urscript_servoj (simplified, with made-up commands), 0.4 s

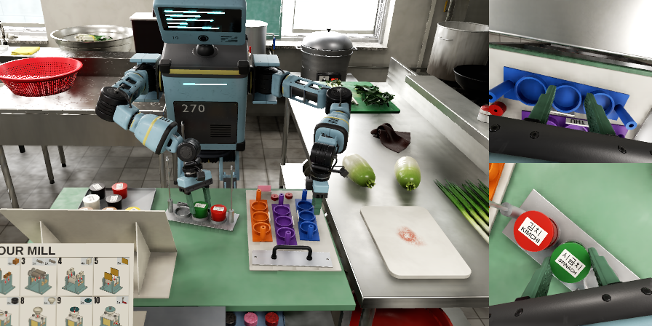R joints 112 14 -114 90 -99 54 -136, 519 -4 899, 23 18 -96, 60 -80 0, 55. L joints 105 55 -102 81 91 -76 113, 534 400 912, -1 0 -100, 100 -7 -1, 46. Torso joints 471. Base. Camera 1737 84 1733, -88 4 -47, 4 100 3
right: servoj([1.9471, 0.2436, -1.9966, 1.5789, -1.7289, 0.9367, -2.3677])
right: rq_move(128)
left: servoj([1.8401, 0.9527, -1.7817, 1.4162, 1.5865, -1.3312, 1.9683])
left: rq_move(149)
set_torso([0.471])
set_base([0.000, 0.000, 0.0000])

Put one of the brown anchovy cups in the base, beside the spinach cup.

right: servoj([1.9474, 0.2442, -1.9966, 1.5807, -1.7274, 0.9372, -2.3674])
right: rq_move(102)
